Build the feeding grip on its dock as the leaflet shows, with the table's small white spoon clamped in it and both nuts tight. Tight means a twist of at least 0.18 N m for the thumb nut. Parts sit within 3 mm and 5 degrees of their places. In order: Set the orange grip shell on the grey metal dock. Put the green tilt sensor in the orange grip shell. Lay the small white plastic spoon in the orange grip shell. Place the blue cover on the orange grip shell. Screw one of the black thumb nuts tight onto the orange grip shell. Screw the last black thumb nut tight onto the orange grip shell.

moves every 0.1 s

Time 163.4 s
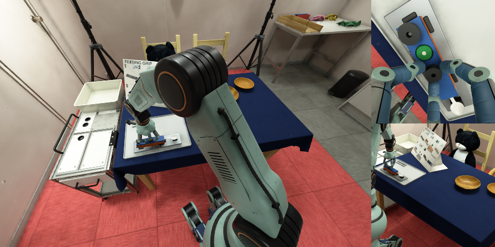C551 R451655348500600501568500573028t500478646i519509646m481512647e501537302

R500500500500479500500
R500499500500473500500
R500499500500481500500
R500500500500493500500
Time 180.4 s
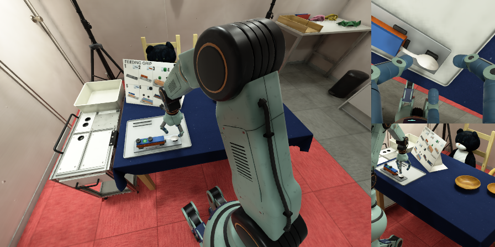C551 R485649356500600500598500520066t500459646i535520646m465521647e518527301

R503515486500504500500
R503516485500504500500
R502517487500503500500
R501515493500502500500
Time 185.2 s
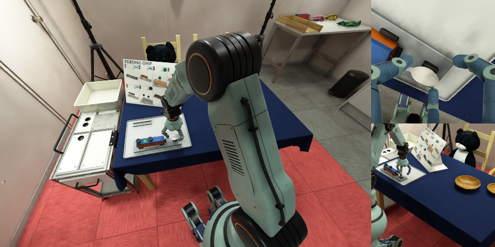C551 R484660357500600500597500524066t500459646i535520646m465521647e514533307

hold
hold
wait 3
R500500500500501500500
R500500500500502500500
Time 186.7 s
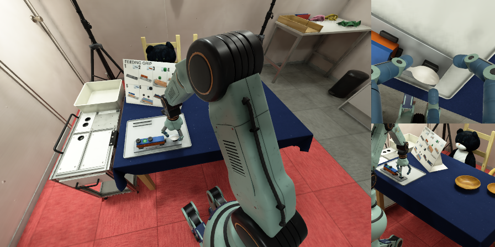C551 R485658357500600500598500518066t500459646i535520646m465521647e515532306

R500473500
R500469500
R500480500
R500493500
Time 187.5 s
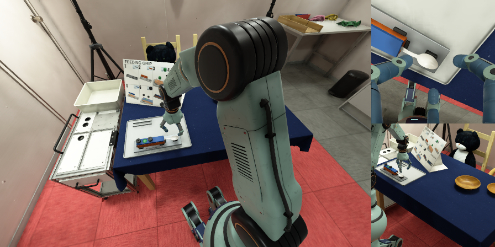C551 R485645357500600500598500518068t500458646i536521646m464521647e518526300

R500466500t500471500i525515500m475514500
R500459500t500465500i527516501m473515501
R500463499t500477500i521512500m479512499
R500474500i513507499m487507499
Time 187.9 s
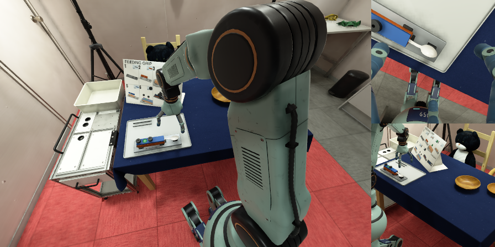C551 R484629358500600500598500518138t500421647i565538648m435538648e522521293

R500486500t500497500
R500496500t500498500
hold
hold
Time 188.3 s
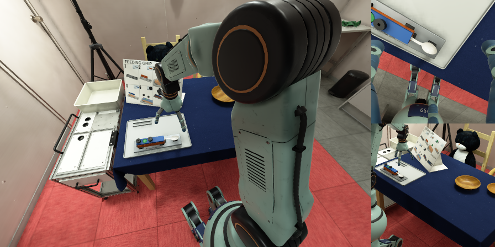C551 R484626357500600500598500518142t500417647i571541647m429541647e523520292

Rt500501500
hold
hold
hold
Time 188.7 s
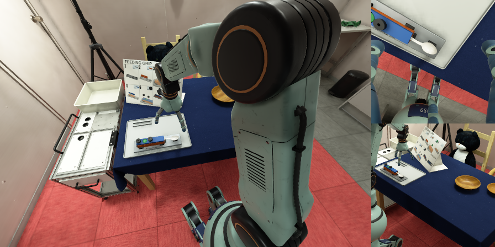C551 R484626357500600500598500518142t500418647i571541647m429541647e523520292

hold
hold
hold
hold
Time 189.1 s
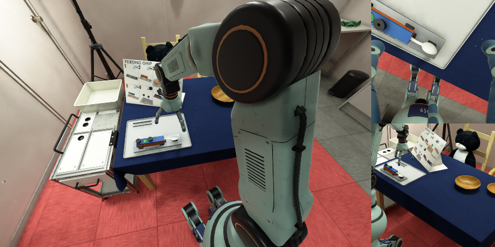C551 R484626357500600500598500518142t500418647i571541647m429541647e523520292

done
